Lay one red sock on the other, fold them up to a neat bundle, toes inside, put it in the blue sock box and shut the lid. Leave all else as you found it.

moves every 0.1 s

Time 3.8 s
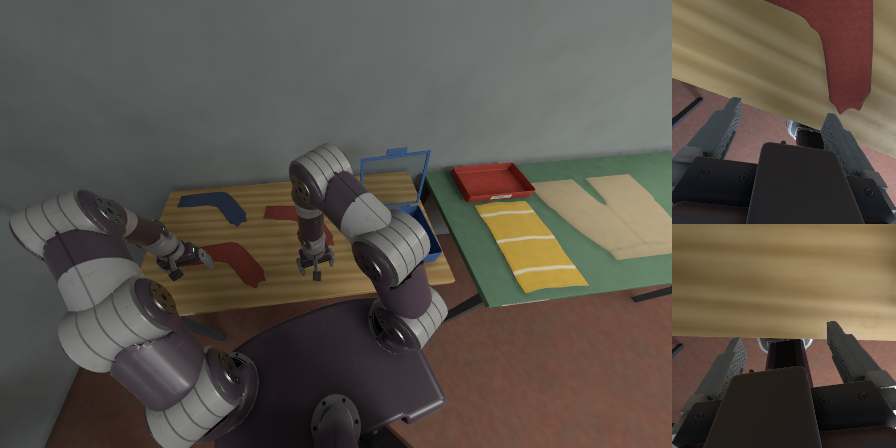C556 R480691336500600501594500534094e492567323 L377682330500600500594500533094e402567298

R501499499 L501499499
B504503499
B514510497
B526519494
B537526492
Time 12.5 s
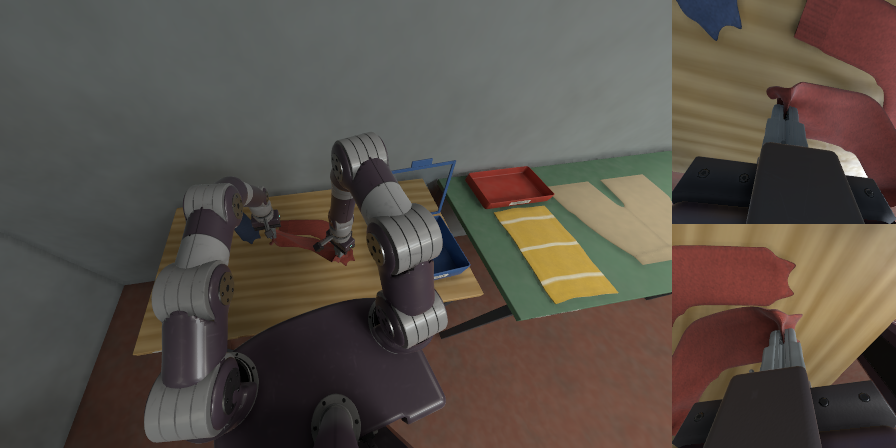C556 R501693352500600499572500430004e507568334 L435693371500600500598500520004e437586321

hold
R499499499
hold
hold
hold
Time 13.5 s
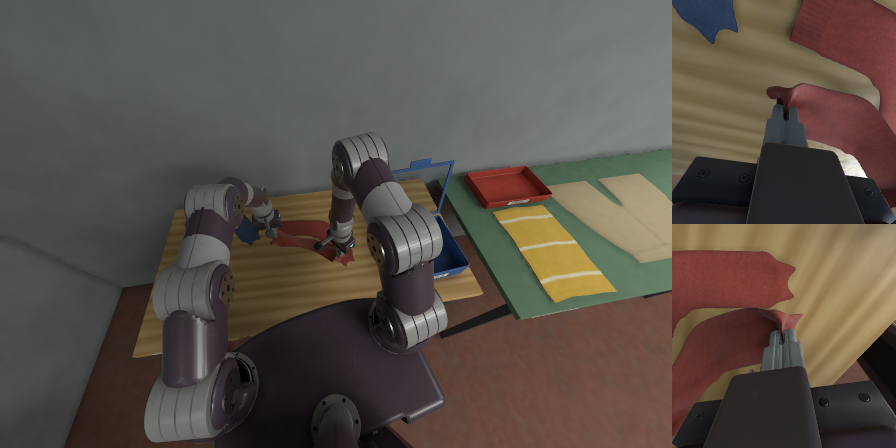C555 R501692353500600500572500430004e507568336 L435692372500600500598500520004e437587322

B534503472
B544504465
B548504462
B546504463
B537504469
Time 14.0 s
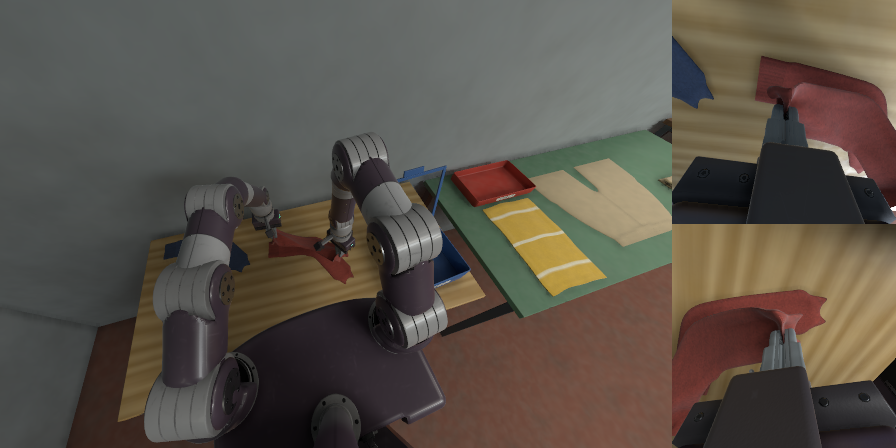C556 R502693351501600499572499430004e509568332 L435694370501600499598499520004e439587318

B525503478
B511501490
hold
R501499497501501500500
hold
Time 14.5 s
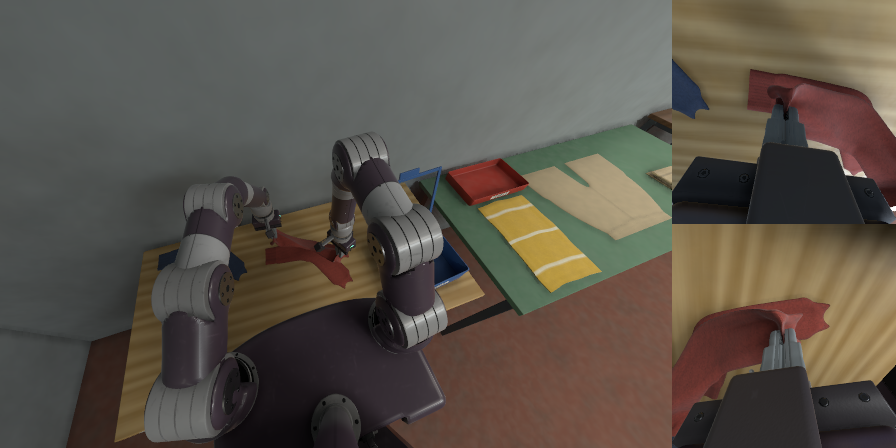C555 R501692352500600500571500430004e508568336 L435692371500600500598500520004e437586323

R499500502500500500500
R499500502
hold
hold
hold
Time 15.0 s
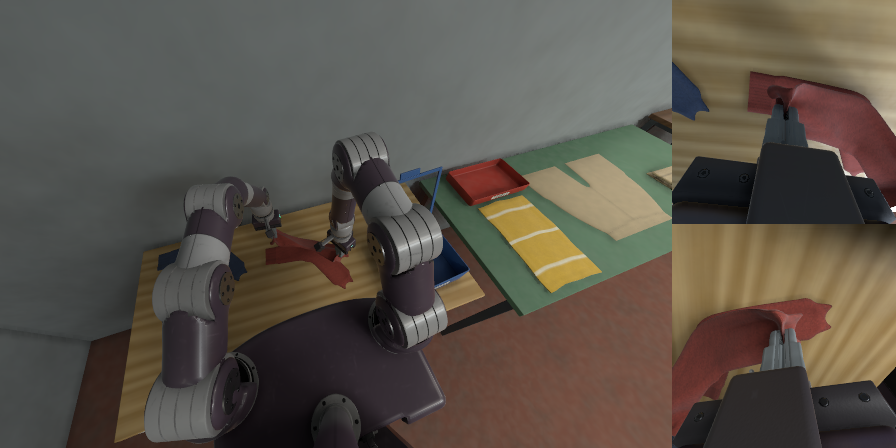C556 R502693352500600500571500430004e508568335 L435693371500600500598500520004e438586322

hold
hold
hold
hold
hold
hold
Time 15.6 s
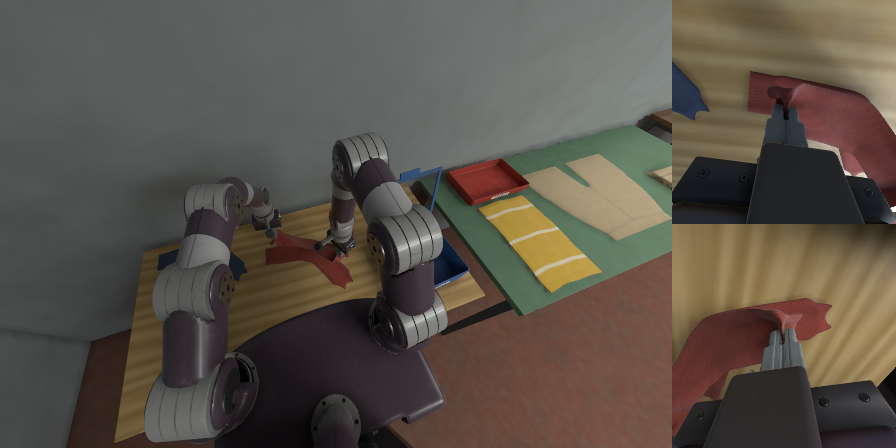C556 R502693352500600500571500430004e508568335 L435693371500600500598500520004e438586322

R500513496 L501513499
R500528492500501500500 L501528499500501500500
R498532488 L499534495
R497530486 L497531490
R497527484 L496527486
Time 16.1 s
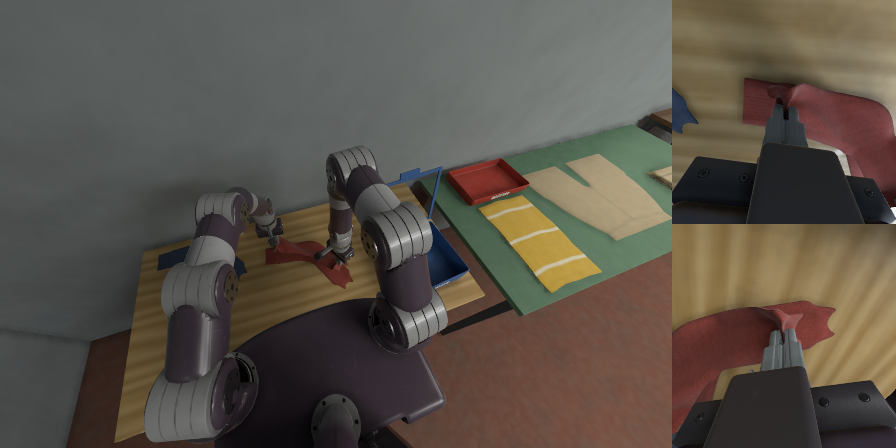C556 R501706347500600499571499429004e504579338 L435706369500600499598500519004e437596323

R496524485e489523505 L496524484
R497520487e489521505 L497521486
R498518490 L497518490
R499515493 L498515494
R499510496 L500510496
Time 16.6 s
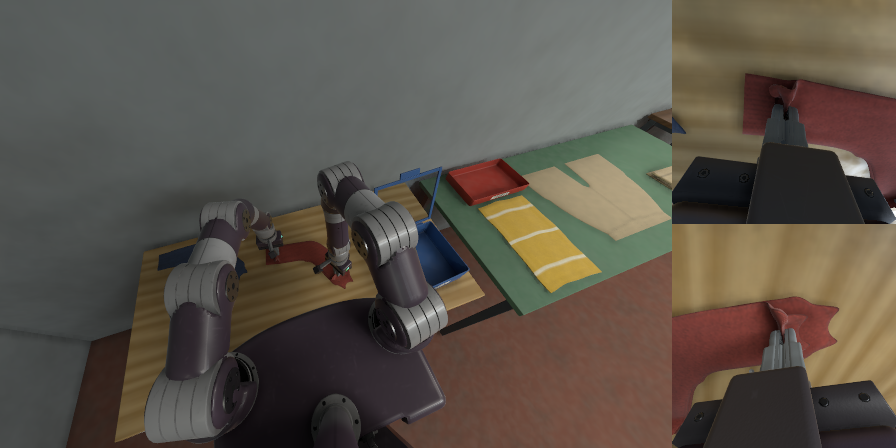C556 R499717342500600500571500429004e500591341 L433718364501600500598500519004e436603324

R500505497 L500505497
hold
hold
hold
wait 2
R499499500
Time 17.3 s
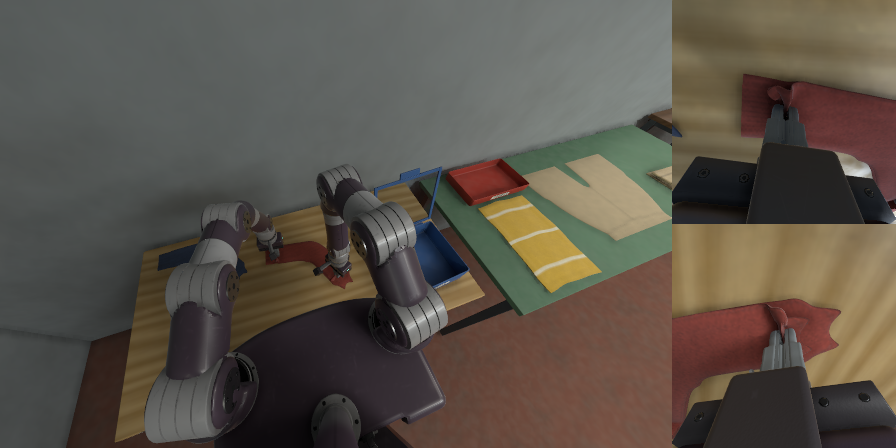C556 R499719342500600500571500429004e499592341 L433719363500600500598500519004e436604324

hold
hold
hold
R504500495501500500534 L495500498500501501534
R508500491 L489500497
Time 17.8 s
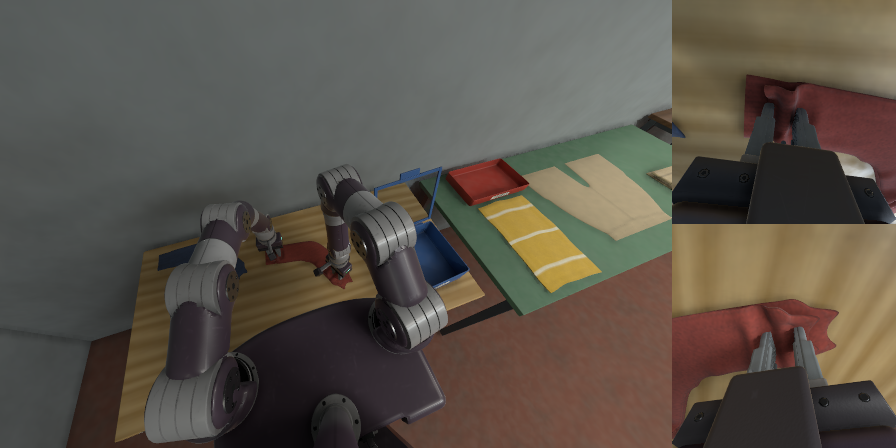C556 R500719341500600500571500429037e499592341 L431719363500600500598500518037e435604324

R509499490 L489500497
R507496492500501500500 L491497497
R503485496 L492485497
R499472500500499500500 L490471496
R490466510500496500500 L483458491
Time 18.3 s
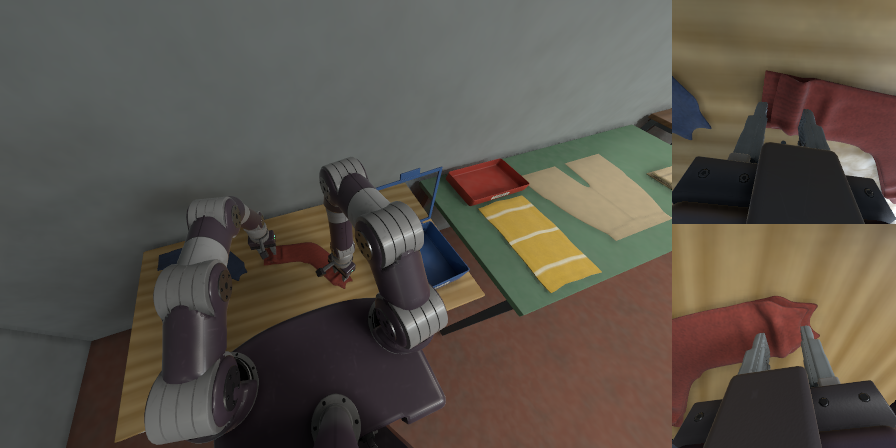C556 R502711339500600501571501430038e501586339 L426711361500600500598500518038e432598323

R478468521500493500500 L475454485
R467480532499489500500 L465460478
R461493540499487500500 L457470473
R459499542500486500500 L454477471
R461500540500487500500 L455479471
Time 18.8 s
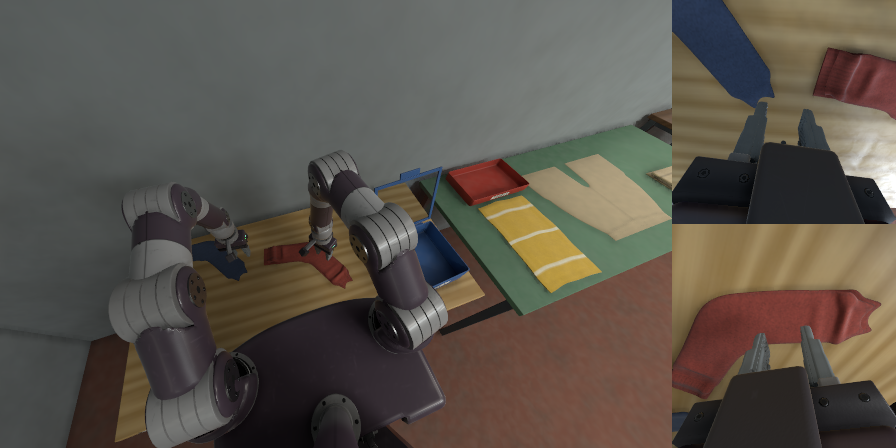C556 R483704358500600500585500447038e496581338 L405693349500600500598500518038e420579314

R469499531500490500500 L464483475
R479499521501493501500 L475487482
R490499511501496501500 L488493490
L497497496
hold
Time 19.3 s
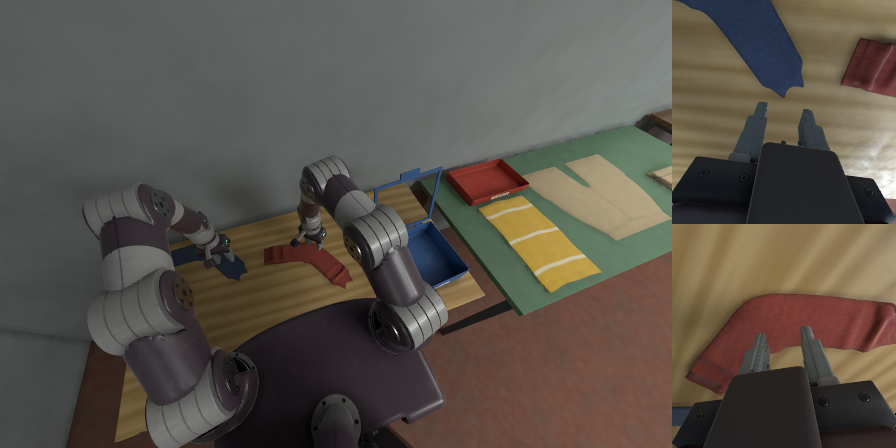C556 R475704367500600500589500455038e493585339 L396689343500600500598500518038e413574308

R501500499 L501499499500500500500
hold
hold
hold
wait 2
R502499500
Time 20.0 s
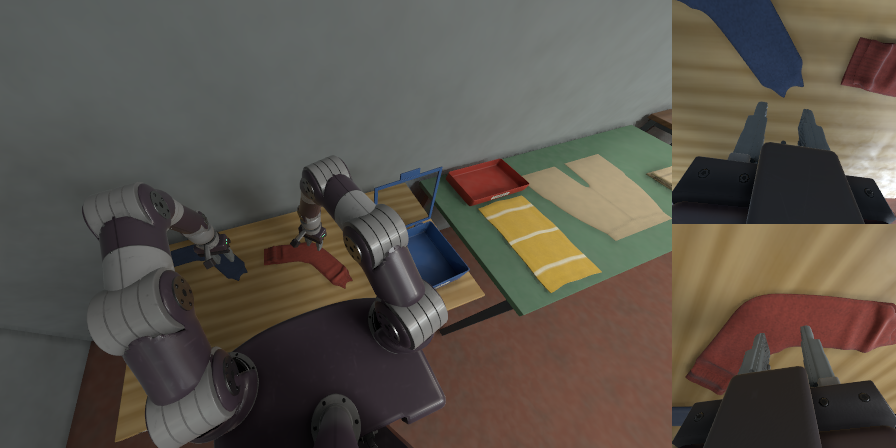C556 R475704367500600500589500455038e493585339 L396689343500600500598500518038e413574308

hold
R501499499
hold
hold
R499509499500499500512
R496525499
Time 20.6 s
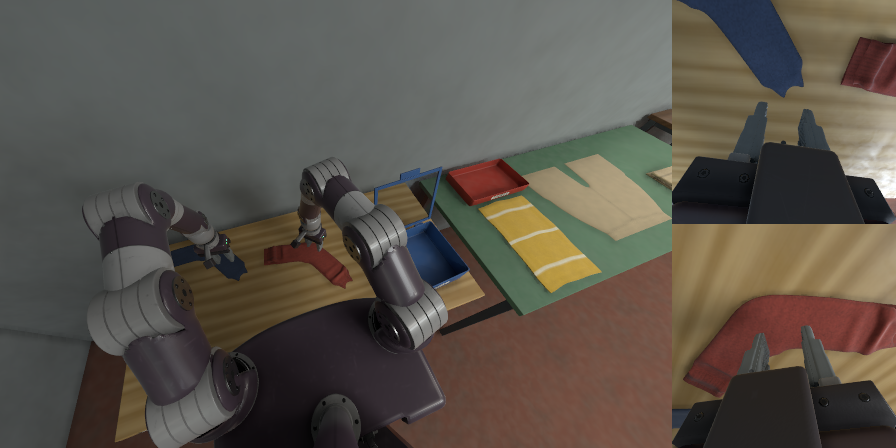C556 R475707367500600500590500455050e492587340 L396689343500600500598500518038e413574308

R496534499500499500500
R498531499
R500522499
R501511499 L501499499
R501503499
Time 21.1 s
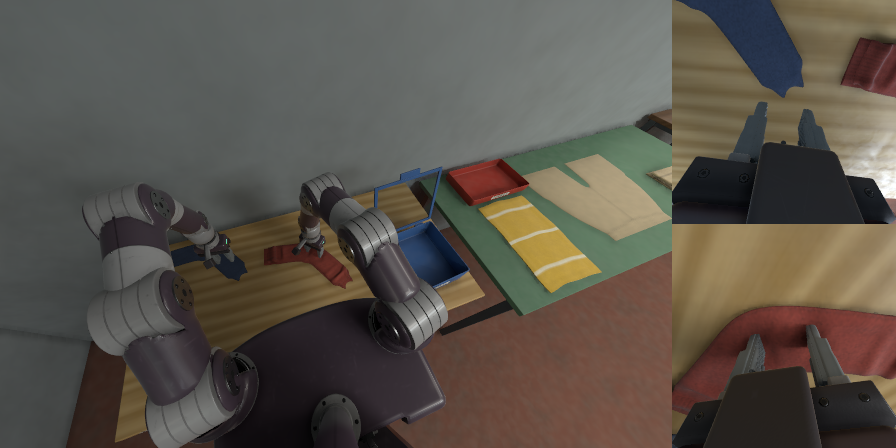C556 R474719367500600500590500456050e490599342 L396689343500600500598500518038e413574308

hold
hold
R501502499500499500493
hold
R501502498500500500493
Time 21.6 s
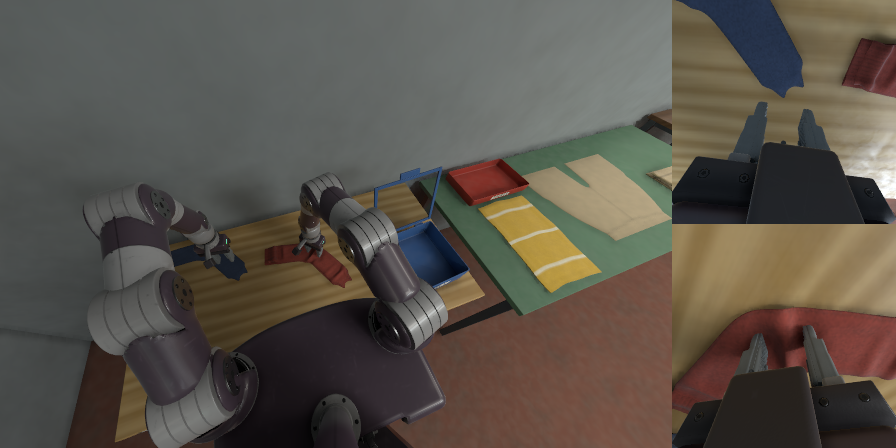C556 R473719367500600501590500457038e490599342 L396689343500600500598500518038e413574308

hold
R502502498499500500493
hold
R501503498500500499493
hold
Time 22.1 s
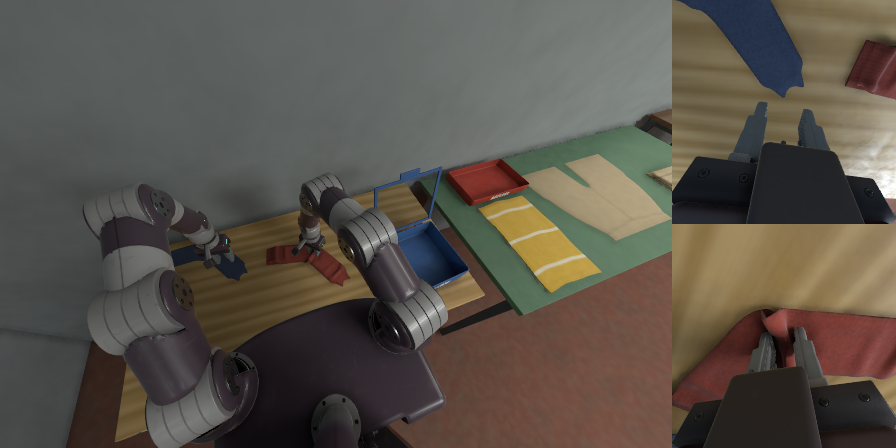C556 R473719367500600501590500456025e490599342 L396689343500600500598500518038e413574308

R502502498500500500493
hold
R502503498499500500493
hold
R502502498500500500496
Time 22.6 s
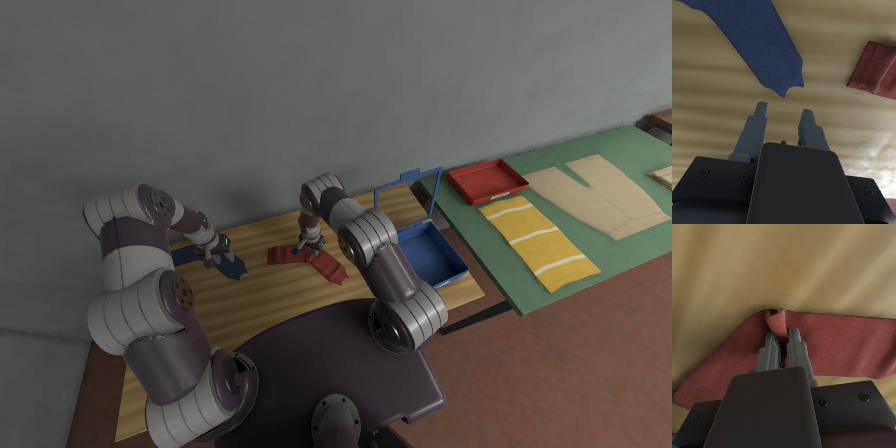C556 R473719367500600500590500456009e490599342 L396689343500600500598500518038e413574308

hold
R502503498499500500497
hold
hold
hold
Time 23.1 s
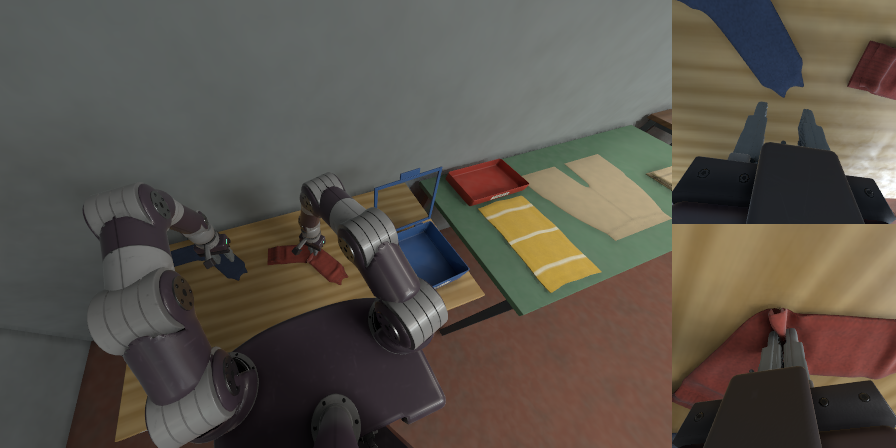C556 R473719367499600500590500456007e490599342 L396689343500600500598500518038e413574308

R499489499502495500497
R495474499505490500500
R491461500507487501500
R489455500508485501500
R486454500508484501500
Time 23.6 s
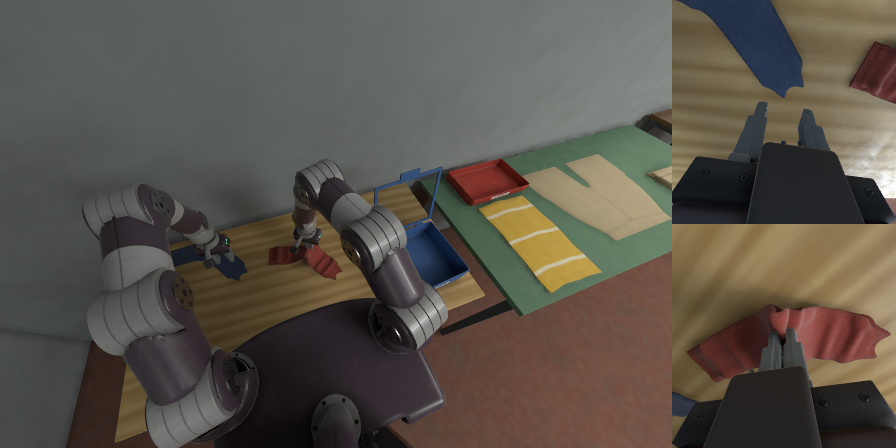C556 R469702367497599511597505477006e490585336 L396689343500600500598500518038e413574308

R483456501508484500500
R480459501508483499500
R478462500507483498500
R476463500507483498500
R475463500507483498500
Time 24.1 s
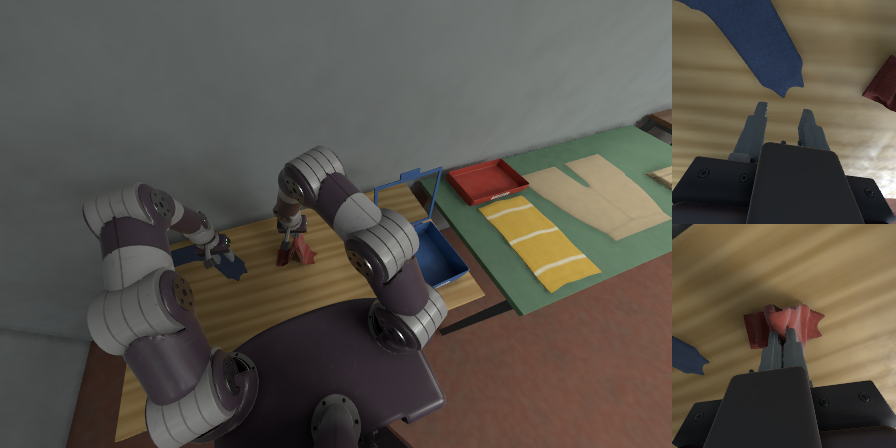C556 R457681367494597524600504509006e488570325 L396689343500600500598500518038e413574308

R475464500507484498500
R476465500507484499500
R480470500506486499500
R486478500504489499500
R499498501501495500500
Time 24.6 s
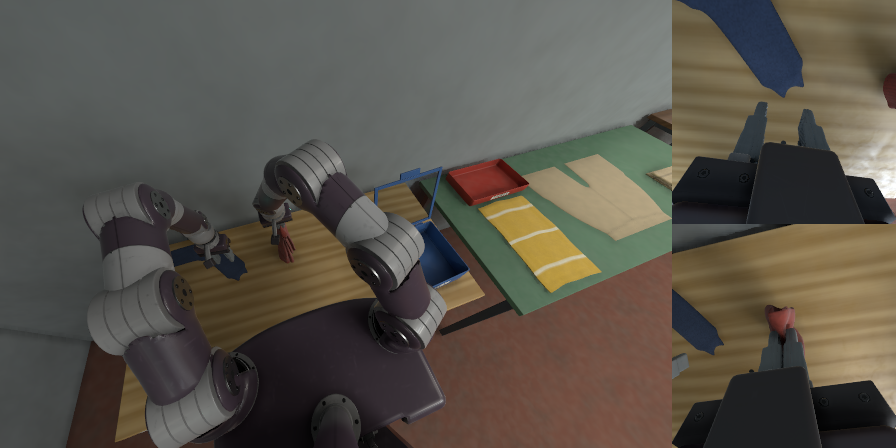C556 R446666368489594532594500533006e488561318 L396689343500600500598500518038e413574308

R514516504498501500500
R527526508496505500500
R535528510494508500500
R538528510493509500500
R538527510493509500500
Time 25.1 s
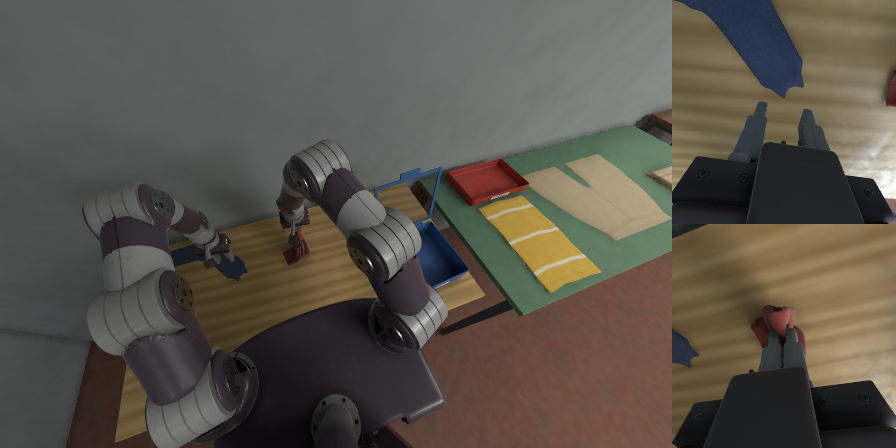C556 R462681373493597523598502521006e491567327 L396689343500600500598500518038e413574308

R538527510494508500500
R537528510494508500500
R536528509494509499500
R535528509494510499500
R533528509494510499500
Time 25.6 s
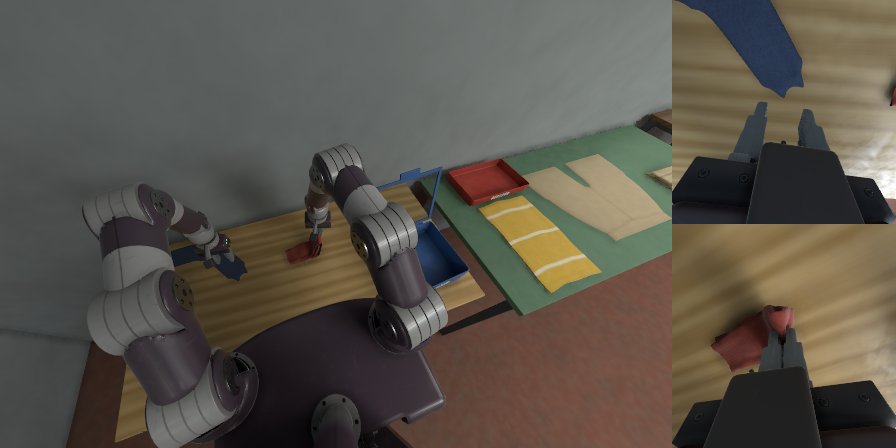C556 R481697378496599512600503504006e498578340 L396689343500600500598500518038e413574308

R532528508495509499500
R531528508495509498500
R531528508495510498500
R530527507495509499500
R527525507496508499500
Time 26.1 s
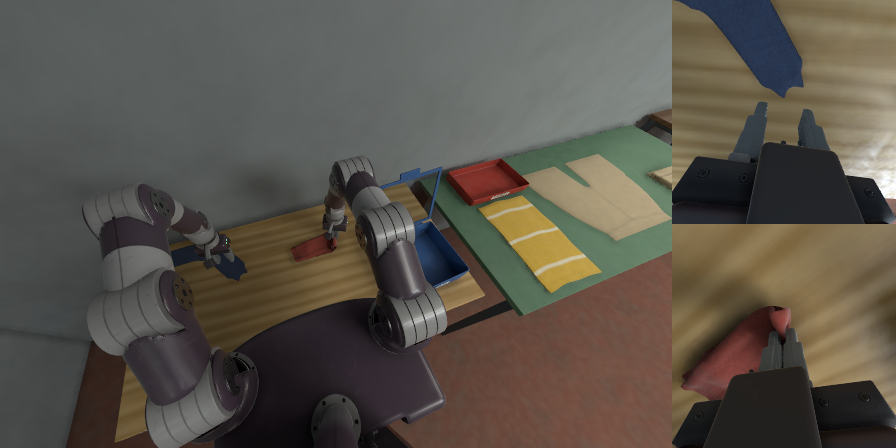C556 R498712383500600501599500487006e507593349 L396689343500600500598500518038e413574308

R520519506498506499500
R513513503500504499500
R506506501
hold
hold
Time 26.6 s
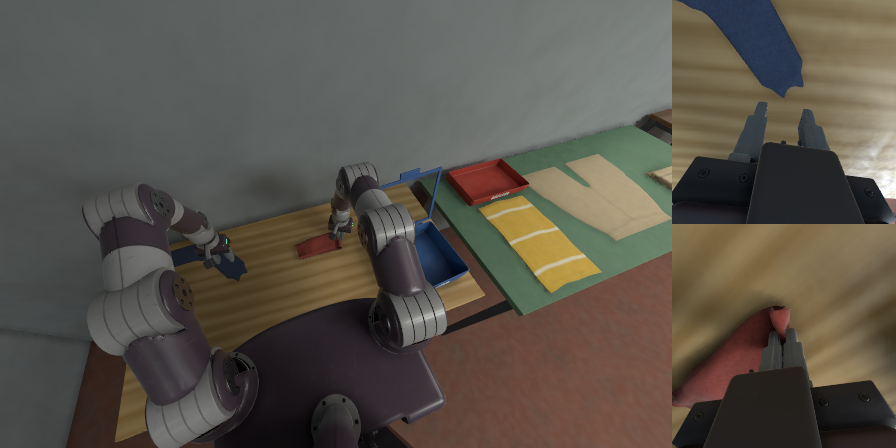C556 R502717385501600500598499482006e511599352 L396689343500600500598500518038e413574308

R501500499
R501500499
hold
R500499499500500500534
R504499500
R509498502
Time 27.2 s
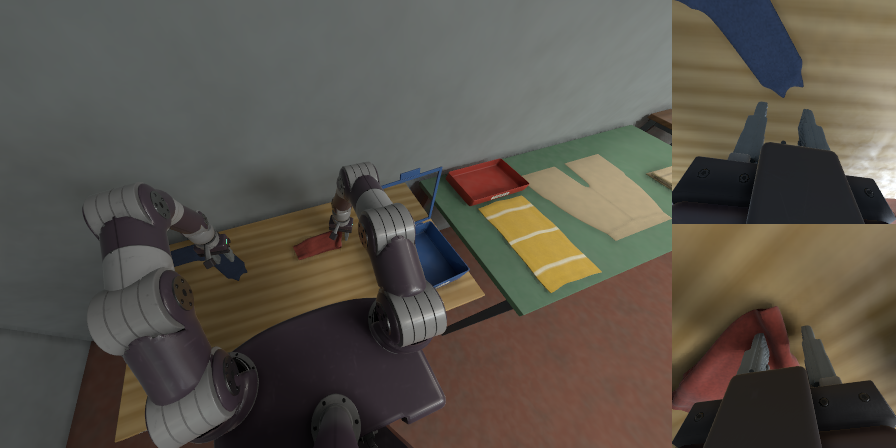C556 R503717385501600500598499483040e511599352 L396689343500600500598500518038e413574308

R511496503
R511493503
R506483502
R500472500
R492464496500498500500
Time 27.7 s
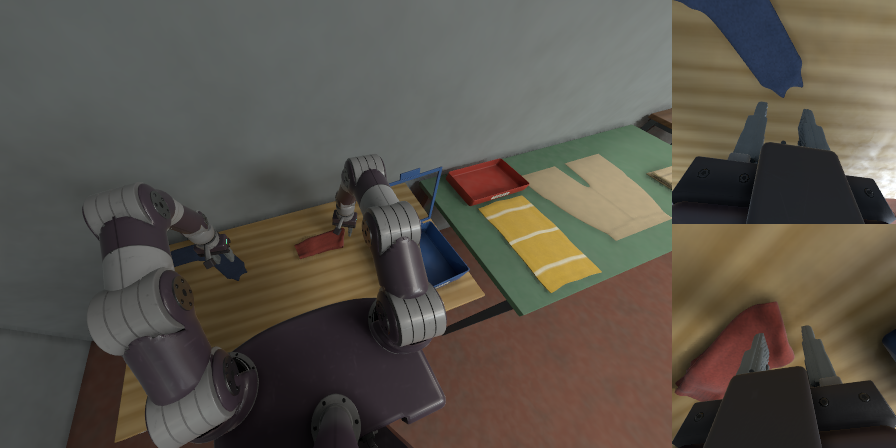C556 R506708386501600501599500483040e514593351 L396689343500600500598500518038e413574308

R486460493500494500500
R479469491499489500500
R474484489499485500500
R472494488499484500500
R472497488499483501500
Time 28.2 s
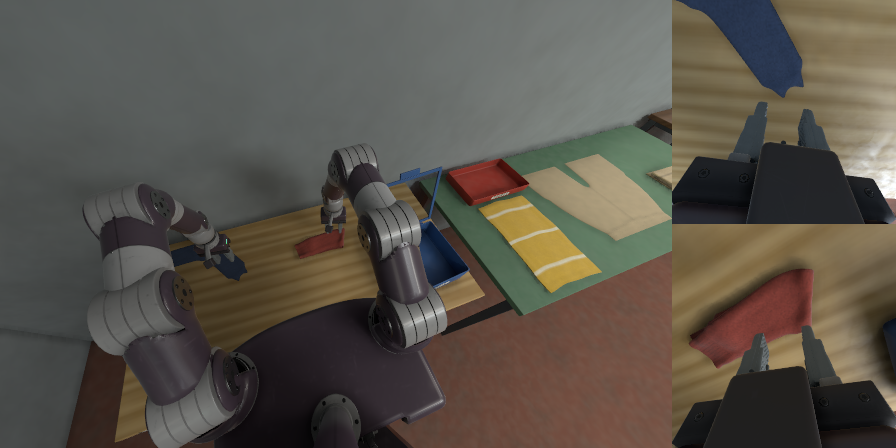C556 R493698381501600500600499507040e507582346 L396689343500600500598500518038e413574308

R472497488500483501500
R473497488500483501500
R477497490500485501500
R482498492500489501500
R490499495500494500500
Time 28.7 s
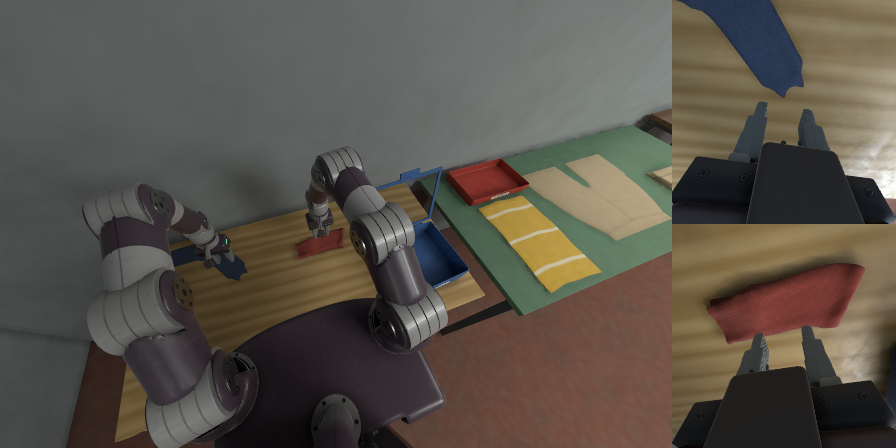C556 R481697376500600500595500532040e499581342 L396689343500600500598500518038e413574308

hold
hold
R501500499500500501525
R500511500
R499526501
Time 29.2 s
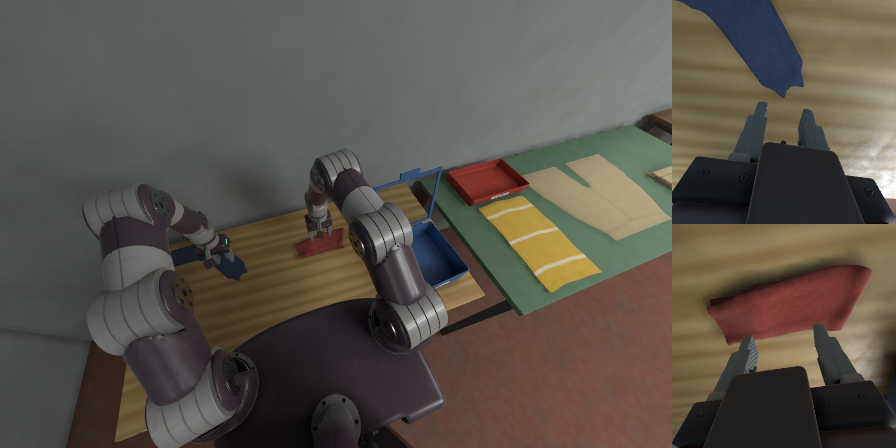C556 R480701376500600500594500533065e498583343 L396689343500600500598500518038e413574308

R498536502
R498539503
R499534502
R501526500
R501515498
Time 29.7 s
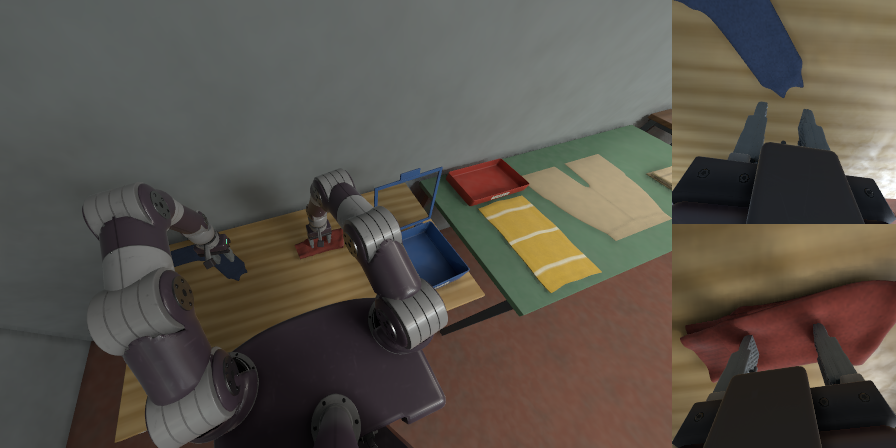C556 R480718377500600500594500533065e496600346 L396689343500600500598500518038e413574308

R501507498
R501505498
hold
hold
R502504498499501499493
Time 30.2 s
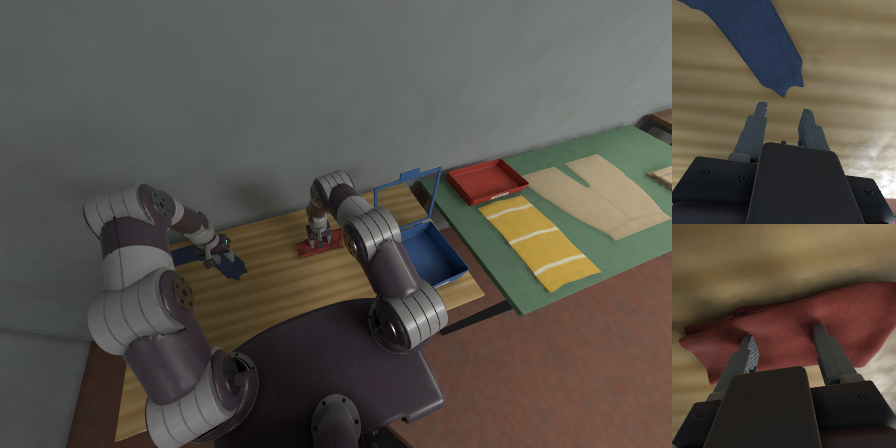C556 R479718378499600501594501533065e496601347 L396689343500600500598500518038e413574308

R502503497
R502503497499500499493
hold
R502503498499500500493
hold
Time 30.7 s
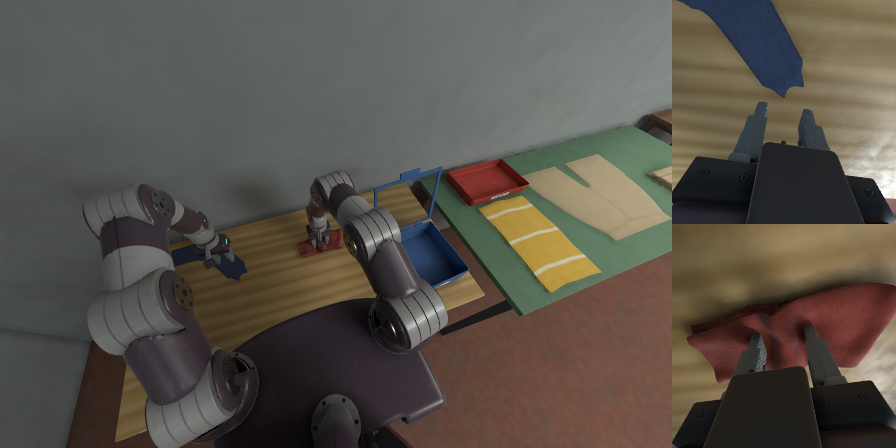C556 R480718378500600499595501533046e496601347 L396689343500600500598500518038e413574308

R502503498500500499493
hold
R502503498499500500493
R502503498499500500500
R502504498500500499493
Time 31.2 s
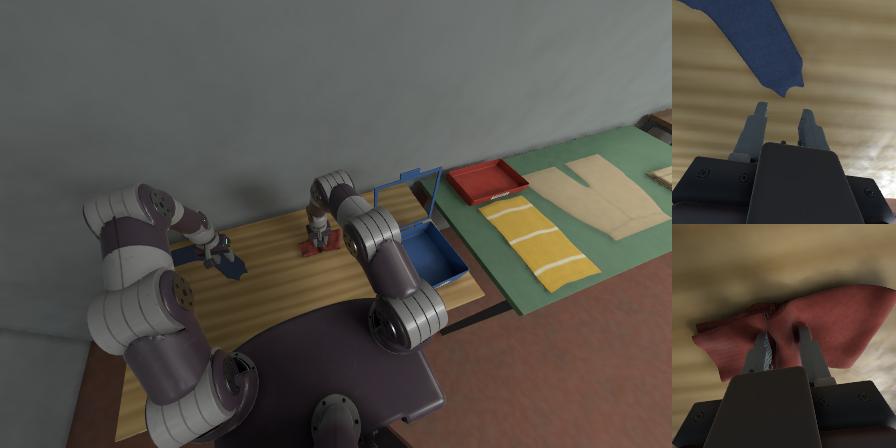C556 R480718378500600500595500533028e496601347 L396689343500600500598500518038e413574308

hold
R502503497499500500493
hold
R502504498500500500493
hold
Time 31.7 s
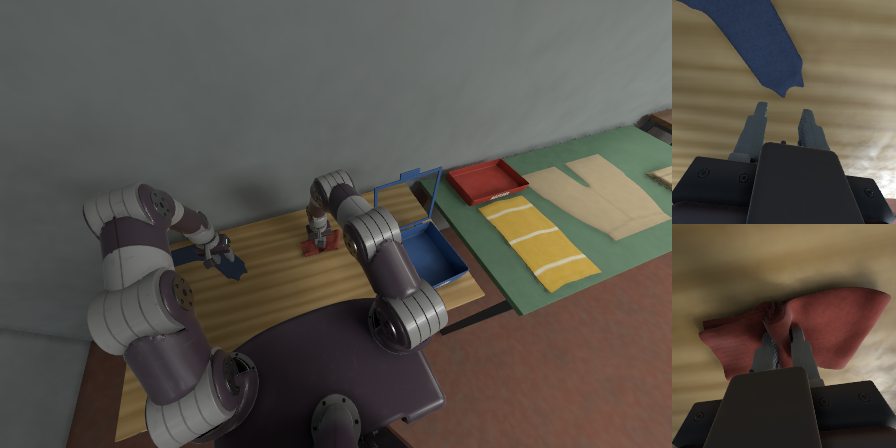C556 R480718378500600500594500533020e496601347 L396689343500600500598500518038e413574308

R502504498499500499493
hold
R502504498499501500493
hold
R502504498500500500500
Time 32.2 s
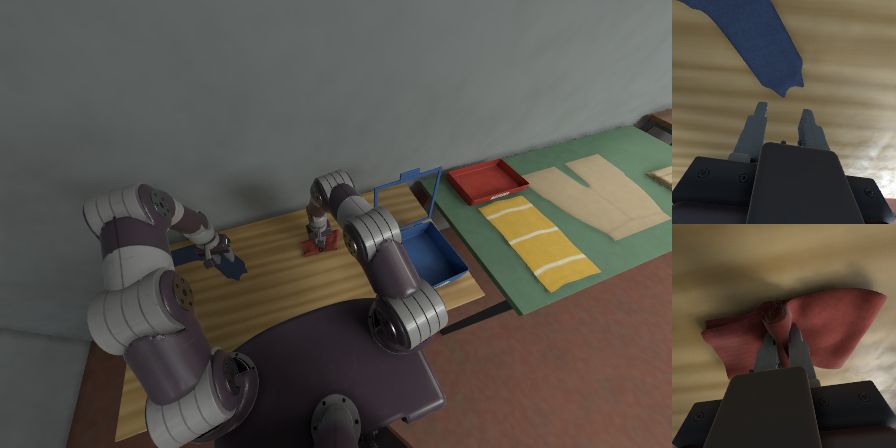C556 R480718378500600499595500532015e496601347 L396689343500600500598500518038e413574308

hold
R501504498500500499494
hold
R502504498499500500500
hold
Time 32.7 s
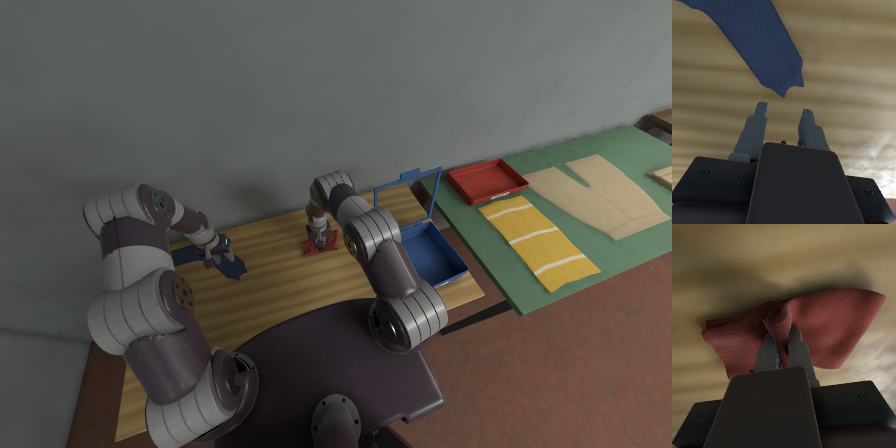C556 R480718378500600500595500533015e496601347 L396689343500600500598500518038e413574308

hold
hold
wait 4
R503489496
R505472495
R507453495
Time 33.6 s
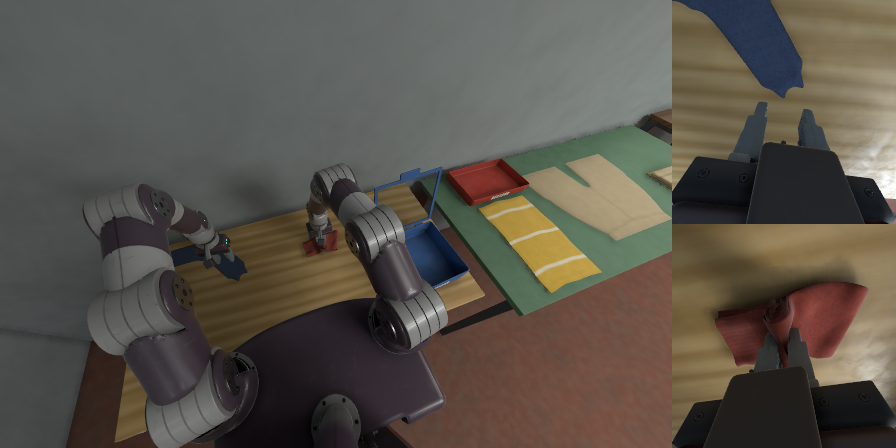C556 R481713376500600500595500533014e497595345 L396689343500600500598500518038e413574308

R508440494500500500504
R508435493
R509435493
R514437491
R520442486
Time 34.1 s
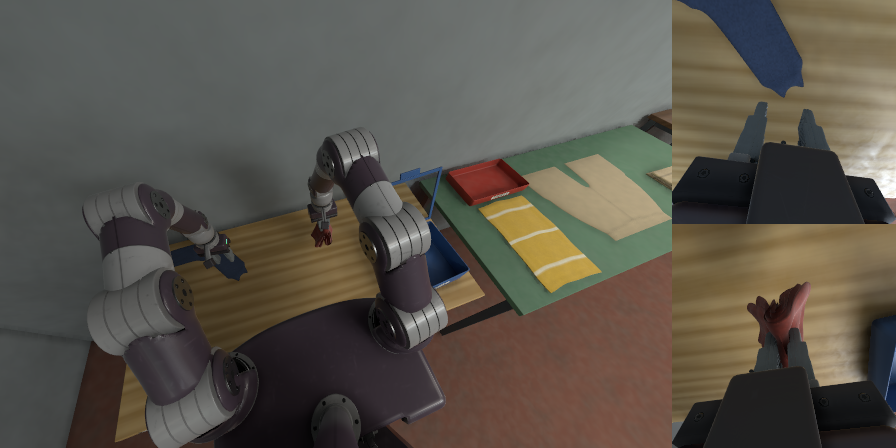C556 R486677373499600501594500533014e504567336 L396689343500600500598500518038e413574308

R532456477498499499500
R544472468
R552487465499499499500
R556496467500498499500
R560500472
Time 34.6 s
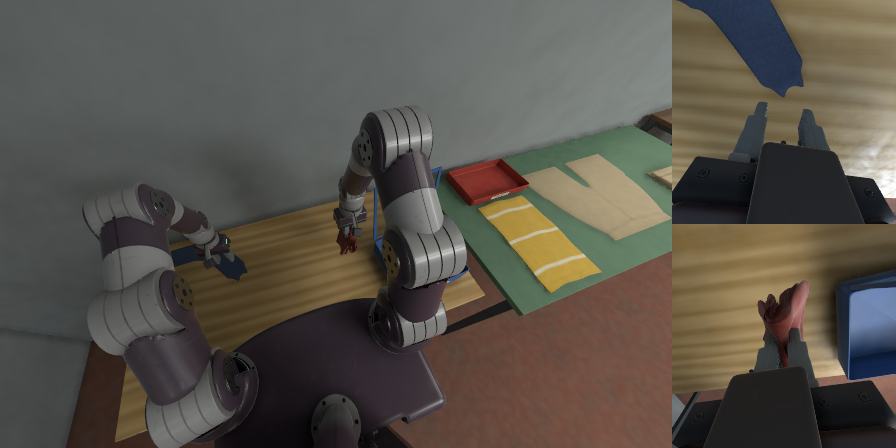C556 R511667357499600500594501535014e519550324 L396689343500600500598500518038e413574308

R562500478499499499500
R564501484499499499500
R564501489500499499500
R565500491500499499500
R565500492500499498500
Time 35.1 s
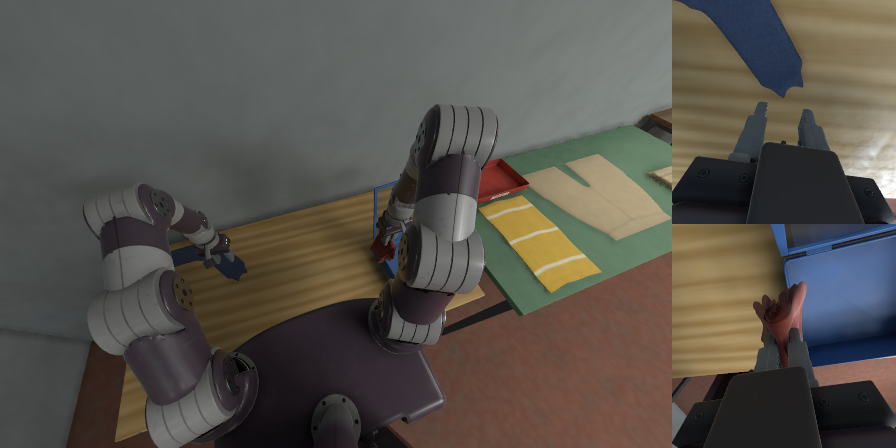C556 R545668351498600500593502537014e538548321 L396689343500600500598500518038e413574308

R564500493500499498500
R561500493
R549500493500499499500
R535500495
R519499497
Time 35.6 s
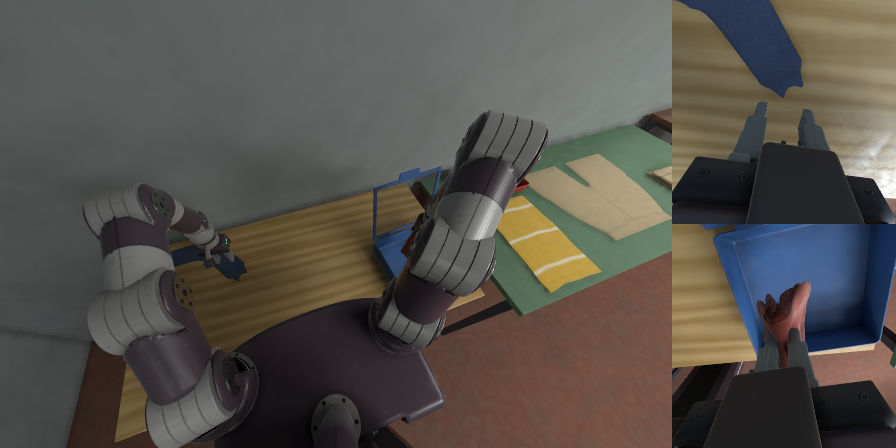C556 R570668349499600500592501539014e554550320 L396689343500600500598500518038e412574308

hold
hold
R500499499500500499500
hold
hold
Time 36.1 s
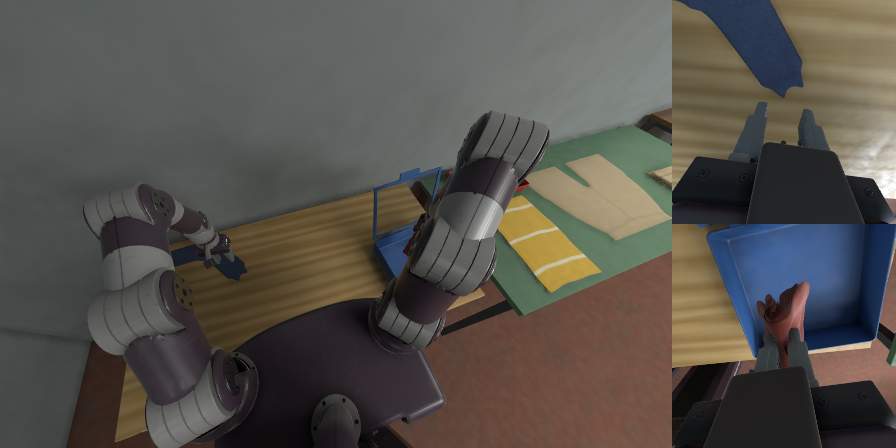C556 R571668349500600500592500539014e555550320 L396689343500600500598500518038e413574308

hold
hold
R499498498
hold
R499499499
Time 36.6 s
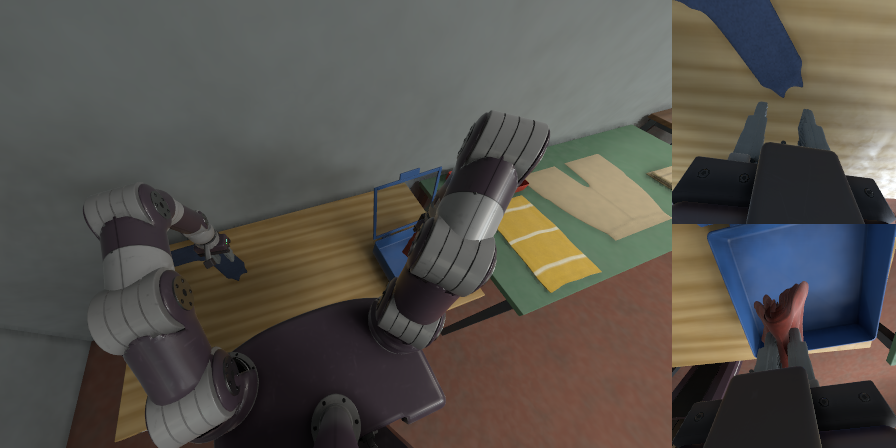C556 R571668348500600500592500539014e555550319 L396689343500600500598500518038e413574308

hold
hold
hold
R499514498
R498529497
R498540497
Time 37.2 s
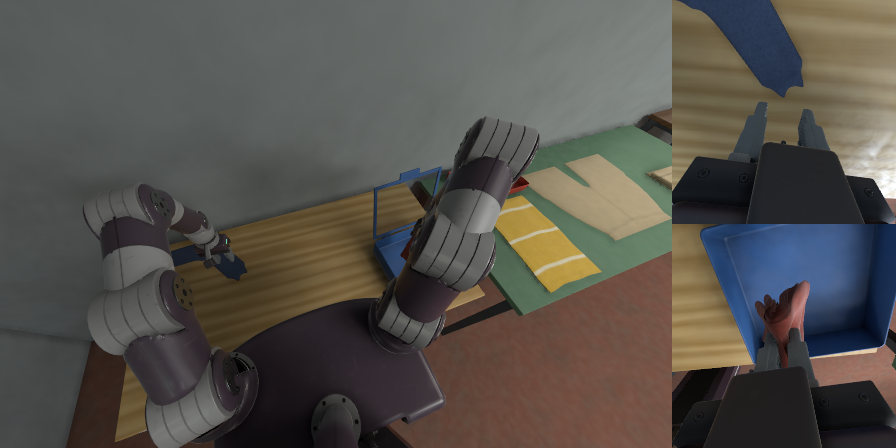C556 R571677348500600499592500539014e557554323 L396689343500600500598500518038e413574308

R499544497501499500500
R501544497
R504541498
R510536501
R515530504
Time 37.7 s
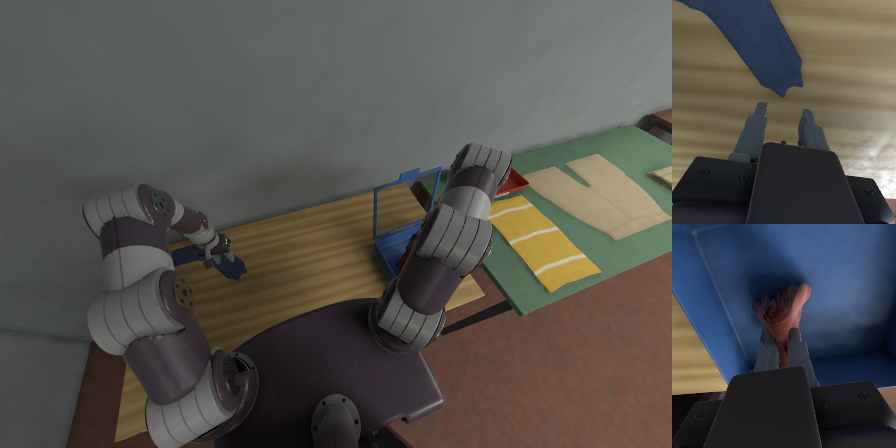C556 R573698348500600500592500540014e564573334 L396689343500600500598500518038e412574308

R518524506
R520521507
R520517507
R519514507
R518512507
